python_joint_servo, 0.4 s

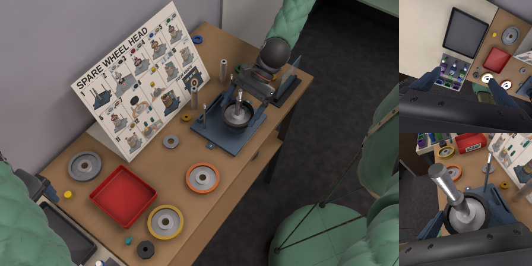R joints 79 47 -111 133 -139 31 31, 525 8 942, 19 70 -69, 97 -26 0, 99. L joints -31 117 20 101 111 -73 19, 708 594 1185, 0 0 -100, 0 -100 0, 110. Torso joints 775. Camera 298 659 1903, 26 -47 -84, -88 -47 -1
right.servo_j([1.387, 0.826, -1.945, 2.328, -2.428, 0.548, 0.537])
right.gripper.move(0.099)
left.servo_j([-0.533, 2.041, 0.353, 1.756, 1.935, -1.281, 0.337])
left.gripper.move(0.110)
torso.move(0.775)

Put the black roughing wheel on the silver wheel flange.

right.servo_j([1.374, 0.826, -1.943, 2.321, -2.435, 0.545, 0.533])
right.gripper.move(0.110)
